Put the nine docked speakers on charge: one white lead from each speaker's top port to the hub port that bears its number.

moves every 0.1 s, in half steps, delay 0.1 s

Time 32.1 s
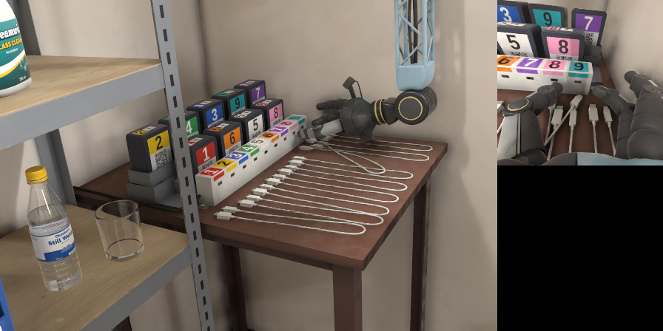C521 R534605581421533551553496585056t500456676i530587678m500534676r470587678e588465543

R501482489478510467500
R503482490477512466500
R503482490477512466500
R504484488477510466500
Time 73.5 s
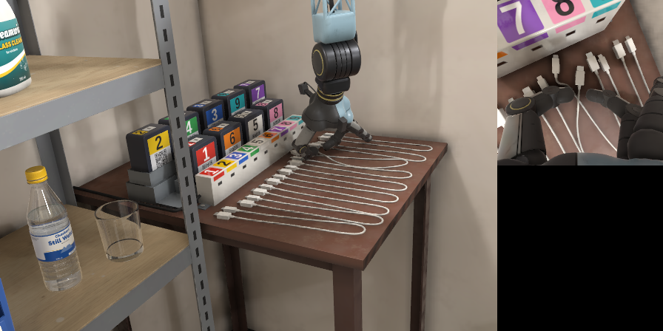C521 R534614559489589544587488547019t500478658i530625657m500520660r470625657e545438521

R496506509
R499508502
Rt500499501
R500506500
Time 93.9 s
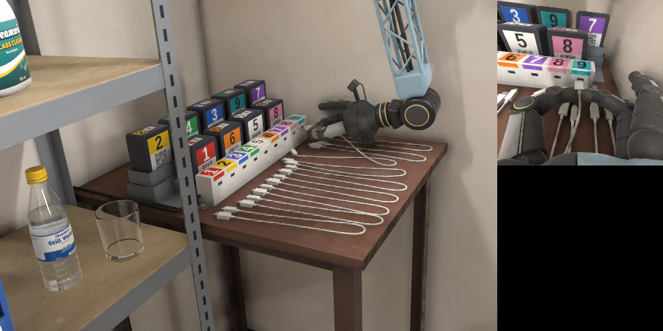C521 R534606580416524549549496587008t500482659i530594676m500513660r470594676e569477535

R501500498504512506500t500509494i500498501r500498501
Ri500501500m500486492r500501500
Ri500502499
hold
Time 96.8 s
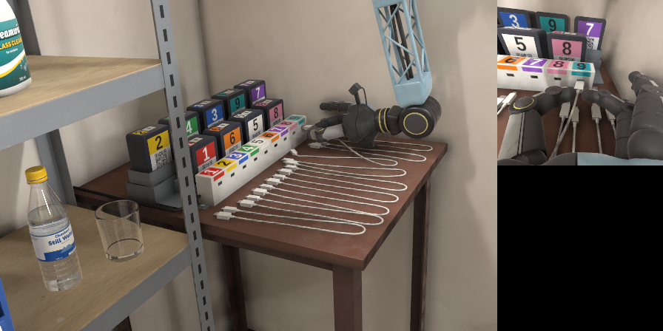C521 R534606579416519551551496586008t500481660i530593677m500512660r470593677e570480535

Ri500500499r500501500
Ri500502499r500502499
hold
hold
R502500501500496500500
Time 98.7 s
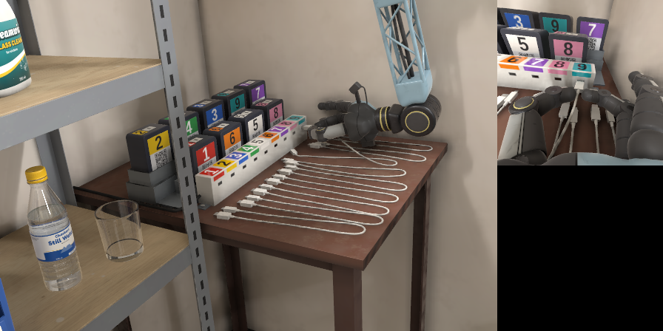C521 R533606580414519548548496588008t500481660i530595676m500512660r470594676e570481535

Rt500518488m500475484
Rt500519488m500474483
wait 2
R500500500
R503498499
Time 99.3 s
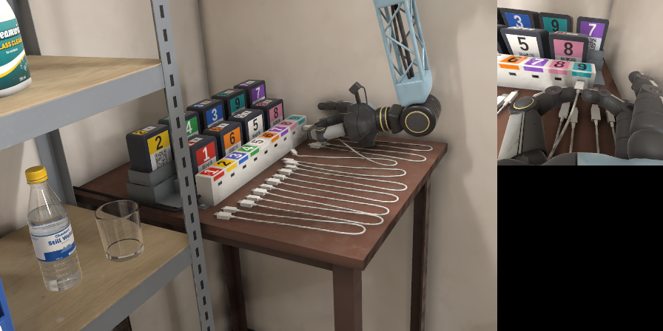C521 R533606580414519547548496588008t500481660i530595677m500512660r470594676e570481535

R504498497t500518488m500476484r500500501
R504496497t500515491i500497501m500480489r500497502
R503496499t500511493i500496501m500485492r500496502
Ri500498501m500486493r500497501
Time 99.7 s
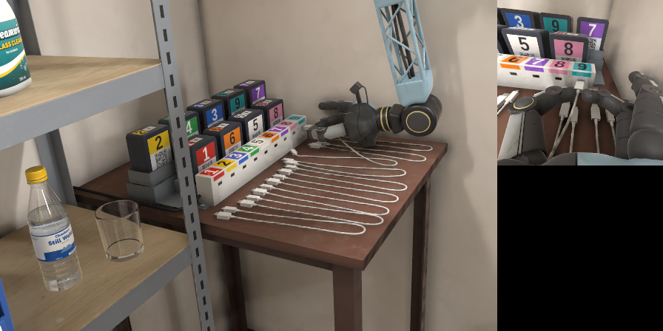C521 R534606579414519548548496588008t500482660i530594677m500512660r470594677e570480535

Ri500501500r500500499
Ri500502499r500502499
hold
hold
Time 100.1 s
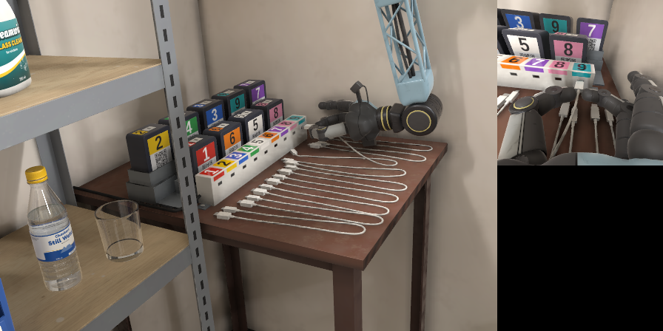C521 R534606579414519548548496588008t500482660i530593677m500512661r470593677e570480535

R497500501
R496500503
R496500504
R496500504
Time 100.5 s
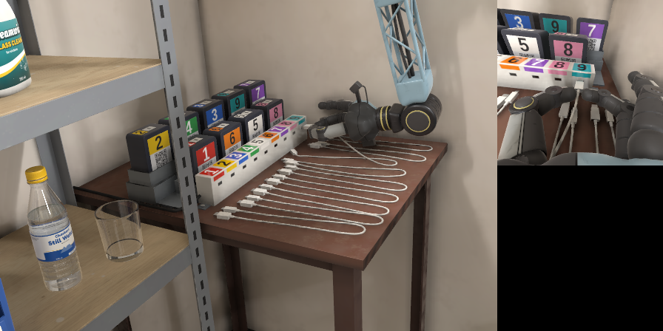C521 R534606580414519548548496588008t500482660i530593677m500513661r470593677e570480535

R493500505t500512493i500501500m500485491r500501500
R491500504t500513492m500482489
Rt500515491m500480487
Rt500516490m500477486
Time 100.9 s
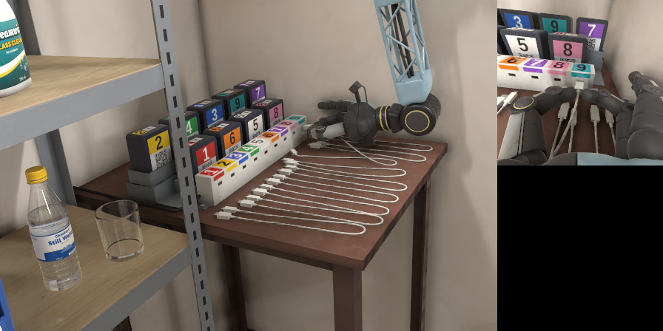C521 R533606580414519548548496588008t500482660i530594677m500513661r470595677e570480535

Rt500518489m500475484
Rt500519488m500473482
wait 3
R496500504
R496502503
hold
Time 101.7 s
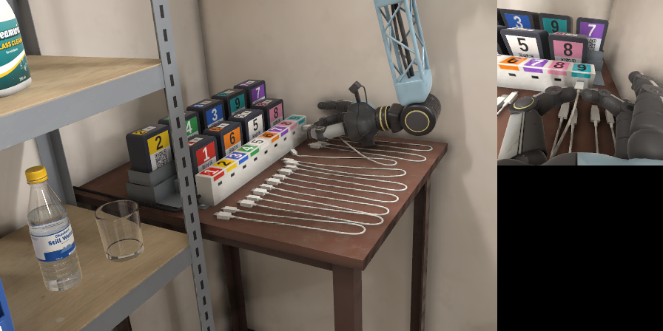C521 R533606580414519547548496588008t500482660i530594677m500513661r470594677e570480535

R496504503
R496506503
hold
R495504502
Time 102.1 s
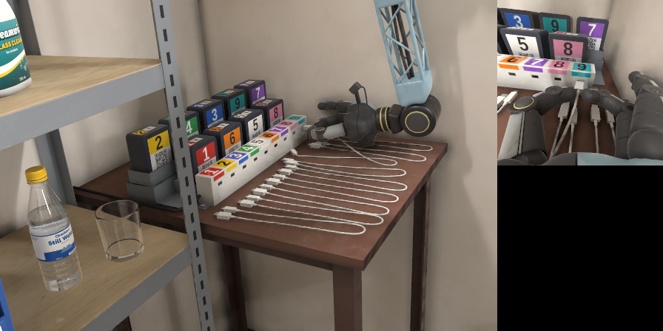C521 R533606580414519547548496588008t500482660i530594677m500512660r470594677e570481535

hold
hold
hold
hold
R493502505
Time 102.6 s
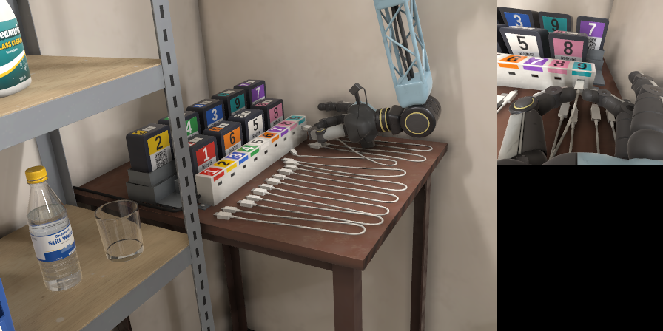C521 R533607580414519548548496588008t500482660i530594677m500512660r470594677e570481535

R490502506
R487502507
R486500511
R483500512
R480500513
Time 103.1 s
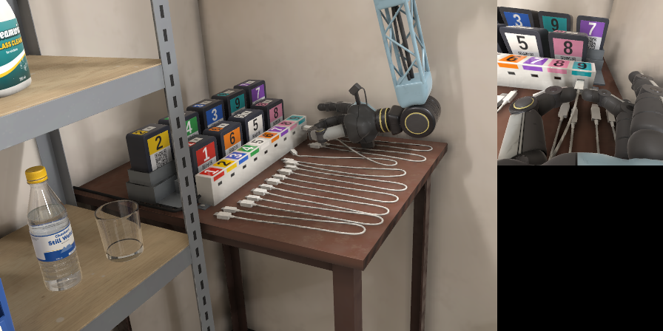C521 R533607580414519547548496588008t500482660i530594677m500513660r470594677e570481535

hold
hold
hold
hold
hold
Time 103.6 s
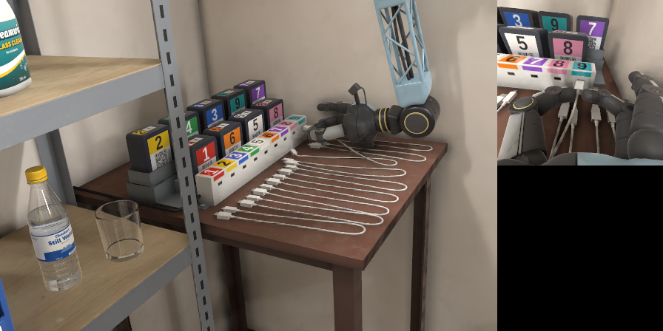C521 R533607580414519547548496588008t500481659i530594677m500512660r470594677e570481535

R479500514
R477500515
R474500516
R471500517
hold
R473498518
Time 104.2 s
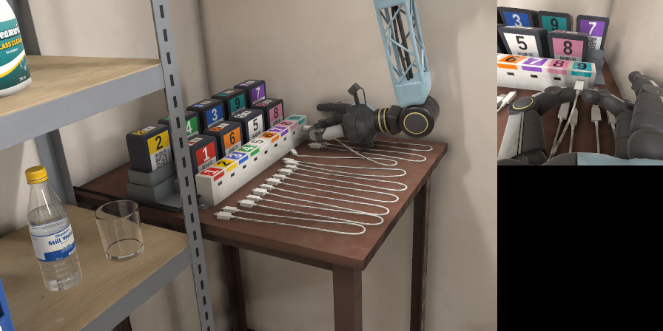C521 R532607580414519547547497588008t500481659i530594677m500512659r470594677e570481535

hold
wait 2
R473498518
R471498522503498499500
R469498522503496499500
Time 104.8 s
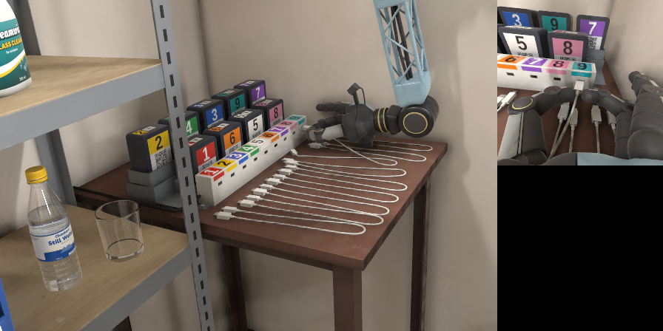C521 R532607580414520547547497588009t500480659i530594677m500512659r470594677e570481535

R469498522
R469498522502498501500
hold
hold
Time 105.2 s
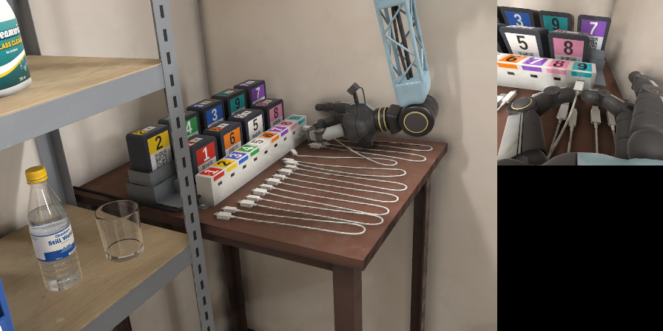C521 R532607581413519545545497589009t500480658i530594677m500512658r470594677e570482535

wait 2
R469496522
R469494522
hold
R469492522
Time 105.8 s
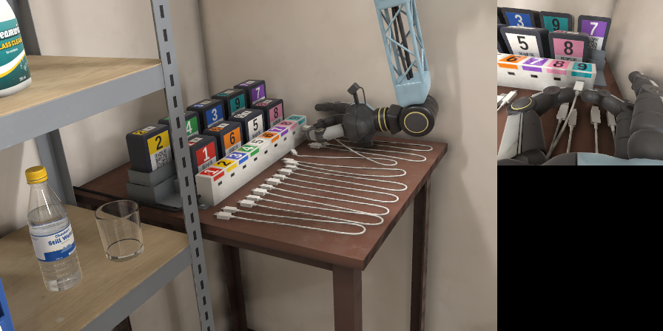C521 R532607581413519545545497589009t500479658i530594677m500512658r470594677e570482535

hold
hold
hold
hold
hold
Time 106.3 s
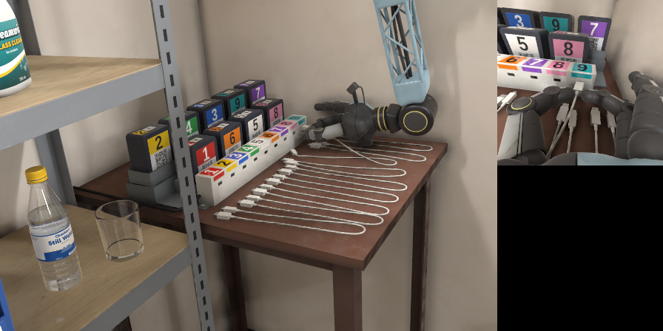C521 R532607581413520545545497589009t500480658i530594677m500512658r470594677e570481535

hold
R470494521
R469494522
R466492523
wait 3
R469494522
hold
hold
R466494523
R465494525
R462494526
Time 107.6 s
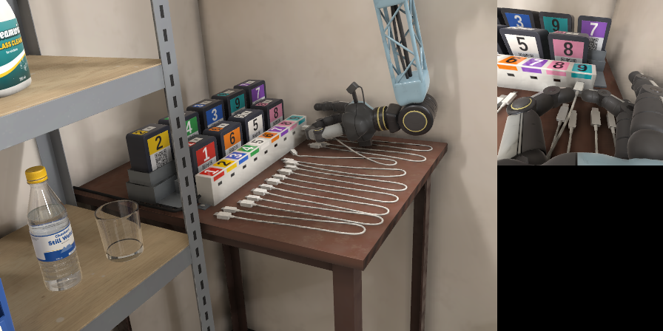C521 R532607581413520545545497589009t500479658i530594677m500512658r470594677e570481535

R462492528
hold
hold
R463494524
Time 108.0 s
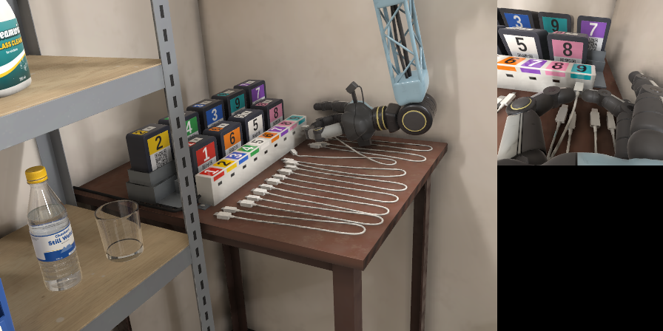C521 R531607582413520545545497589009t500480657i530594677m500513659r470594677e570481535

hold
hold
R471494517e483496494
R481496511
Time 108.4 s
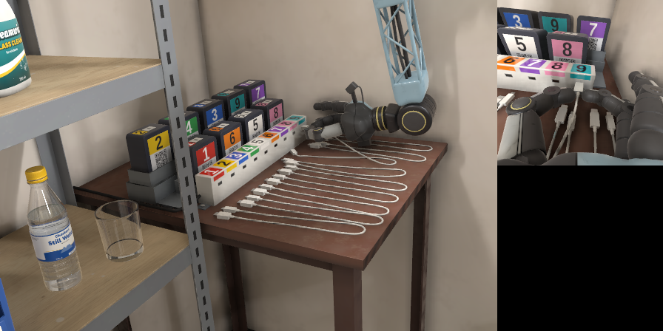C521 R531607582413519545545496589010t500480657i530594677m500513659r470594677e570481535

R487496507
R492498503
R495498502
R496500500
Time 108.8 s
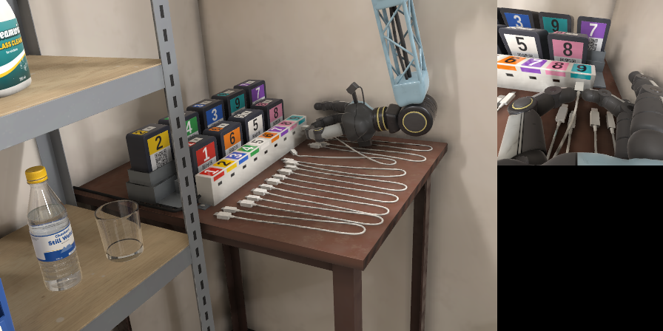C521 R532606581413519545545496589008t500482658i530594677m500513660r470594677e569482535

hold
R496500503
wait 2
R495500502t500483503m500509502
Rt500478508m500513505
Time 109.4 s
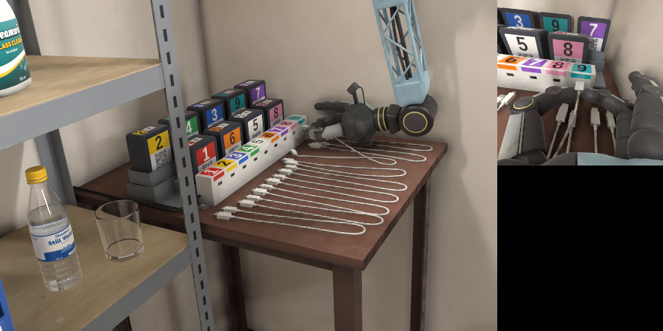C521 R532607581413519545545496589008t500482659i530594677m500513661r470594677e570482535

Rt500474510
Rt500480508m500513505
Rt500494504m500507504
Rt500502501m500502503
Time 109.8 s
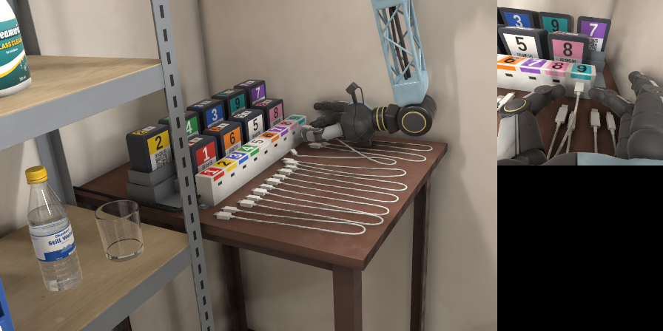C521 R531607582413519545545496589046t500458668i530594677m500527666r470594677e569482535

Rt500506500m500500503
Rm500499503
Rt500503500m500501503
Rt500499502m500502503
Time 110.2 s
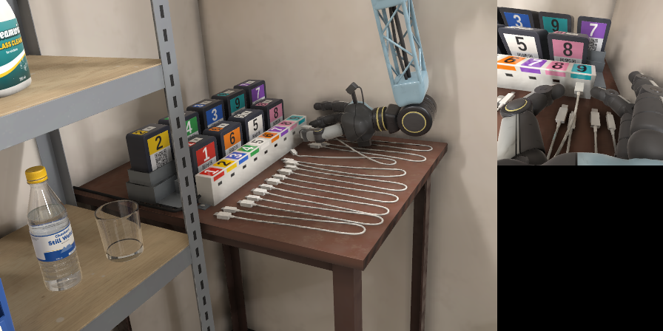C521 R531607582413519545545496589044t500461669i530594677m500528670r470594677e569482535

Rt500496503m500503503
Rt500494504m500503503
Rt500493504m500503503
R503494499t500493504m500504503
R505482498t500495502m500504502
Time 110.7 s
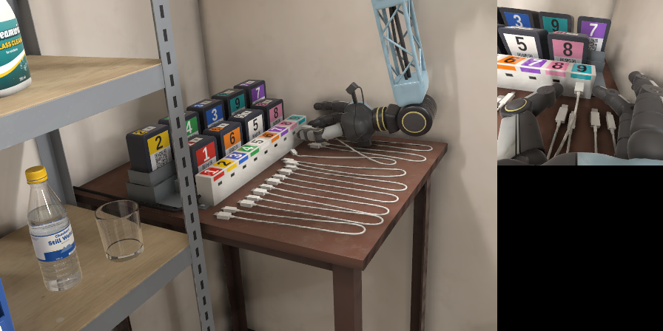C521 R531607582413519545545496589053t500456674i530594677m500533675r470594677e569482535

R508470493498502495500m500505502
R509462487495502488500
R511460479489504481500
R513464473487504473500m500501501
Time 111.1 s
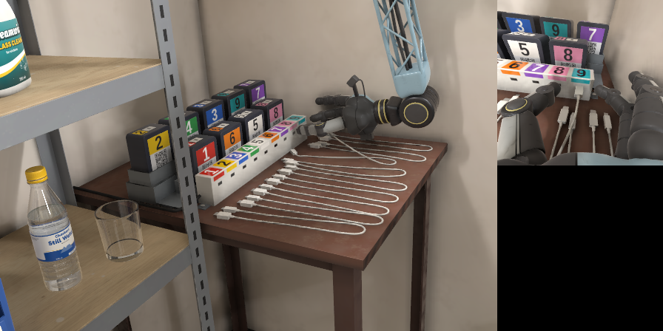C521 R533601580415524546546496589063t500451676i530594677m500538677r470594677e566470535

R513470469485506468500
R511472465483506467500e443402471
R508476462483506467500e440406463
R506478461483506467500
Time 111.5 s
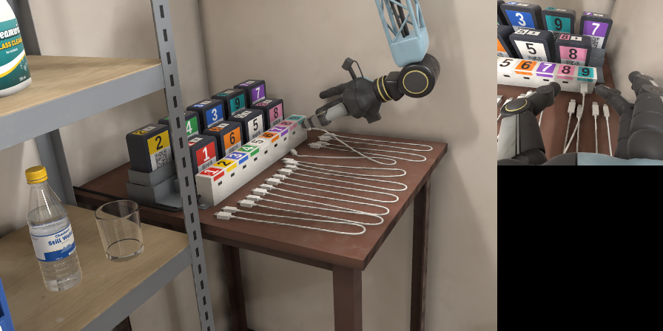C521 R536596574423544546549495587064t500452676i530594677m500539678r470594677e559455532

R505486458482508464500
R499480457482506464500
R497486465485504472500
R498494481492502485500
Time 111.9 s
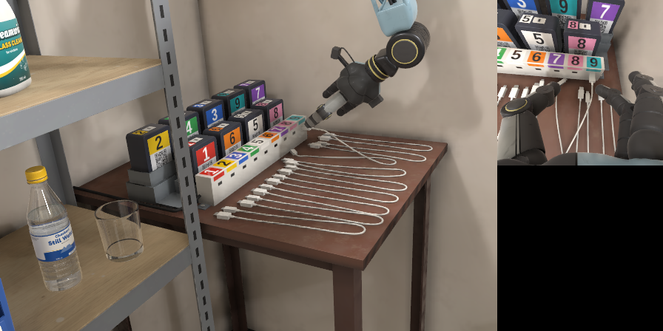C521 R537592564439567542552494585064t500452676i530594677m500539678r470594677e546435521

hold
hold
hold
R500498500
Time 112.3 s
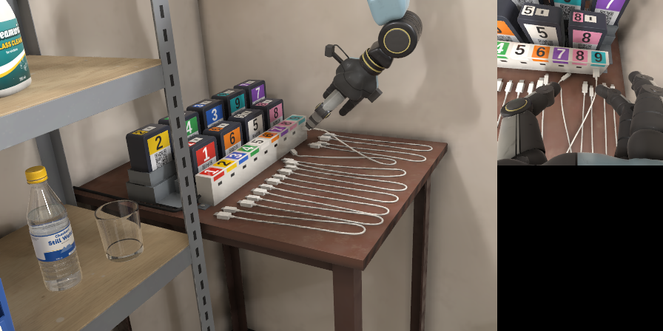C521 R537592563442571541552493585064t500451676i530594677m500539678r470594677e545433520

hold
hold
hold
hold
R495510493503502490500t500503495i500530480m500504495r500531480
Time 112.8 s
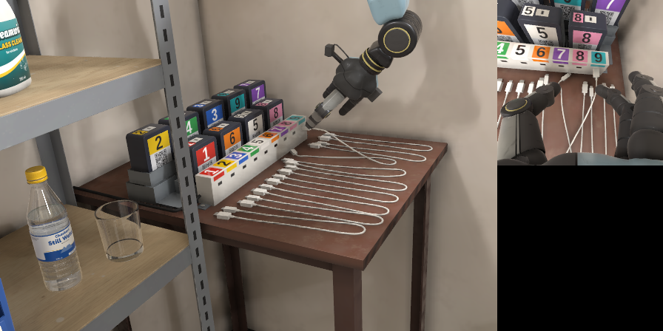C521 R537592563442571541552493585064t500451676i530594677m500539678r470594677e546433520

R487518487505502480500t500507490m500501490
R480522481507502472500t500510485m500497485
R482522482503504468500t500511486m500493486e424496429
R483522485491506469500t500510490m500491491e449484446
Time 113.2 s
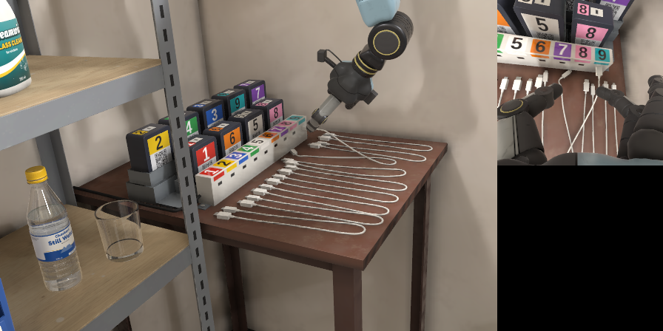C521 R535595561452576544551483584054t500460665i530622658m500537666r470624658e534433511

R481522484481506475500m500490496e485472477
R484518488472506484500i500501500m500490499e526466515
R488520487470504489500t500502500m500489500e555472543
R486522488479502494500t500502501m500495500e538490532
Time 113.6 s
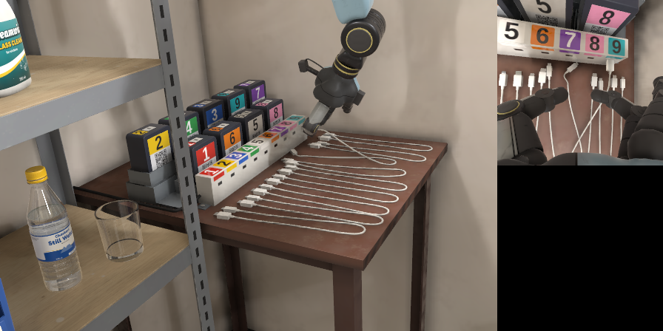C521 R532600558466588534553487584033t500469656i530625656m500525660r470625657e537428511

R483524485t500505502m500495500
R486520484t500506501m500497500
Rm500497500
Rt500504500
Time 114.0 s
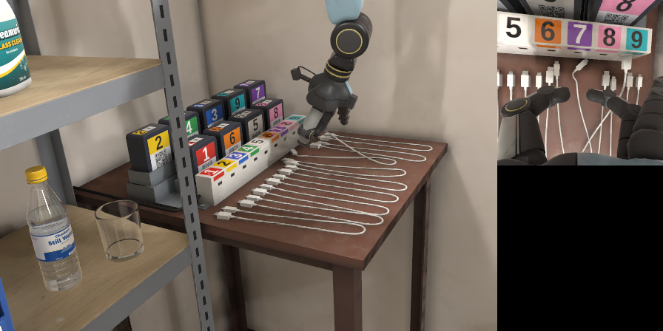C521 R529604555468590528552492585025t500472658i530625657m500520660r470625657e537430512

Rt500504500
Rt500504500
Rt500500499
Rt500502498i500499501m500494497r500499501
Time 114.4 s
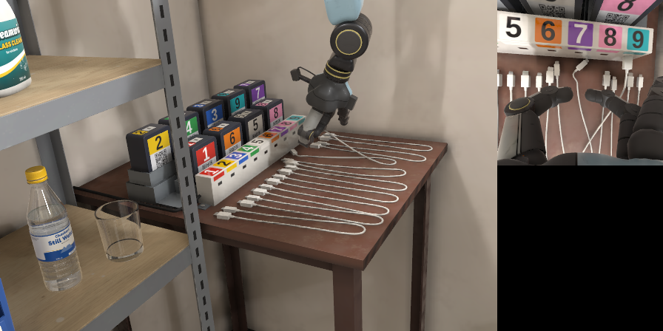C521 R529604555468590528552492585019t500476658i530625657m500518660r470625657e537430512

Rt500501500i500500499m500499500r500500499
Rt500501500i500499500m500498500r500499500
R496510500502500501500t500502501i500501499m500503502r500501499
R488530501507498499500i500505496m500503501r500505496
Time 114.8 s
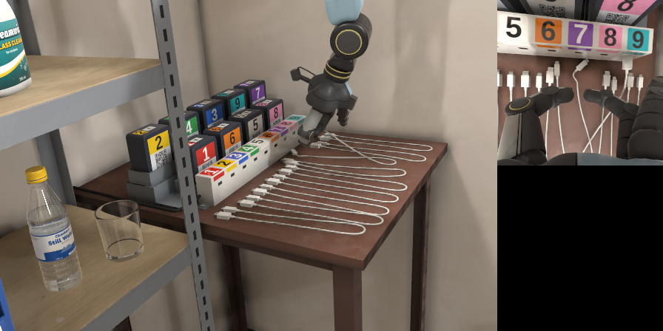C521 R529604555468590528553492585015t500478657i530621661m500516659r470621661e537431512

R486544502508498497500i500505496r500505496
R486544502508500497500
R494534504
R497524501
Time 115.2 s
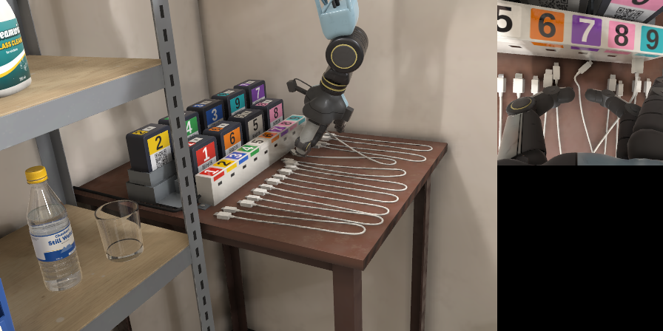C521 R527611556469590532552488585016t500479658i530625657m500519660r470625657e532438509

R497516505
R497508514
R500502522
R500502527e507506508
